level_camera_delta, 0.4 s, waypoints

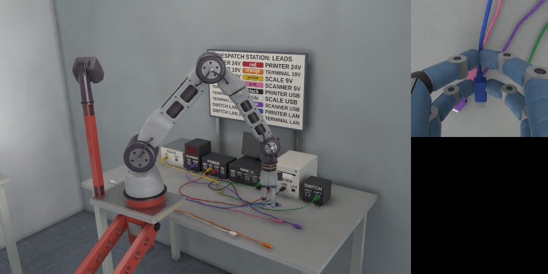R 227 781 1485, 0 100 -1, 19 1 98, 0, tips 19 -5 144, 18 6 144, -18 13 145, -18 -12 145. Base. Camera 1661, -1 31 95, 100 4 0

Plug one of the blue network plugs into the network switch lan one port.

R566493533501439499500t500516491i500477486m500470484r500530484 B500500500
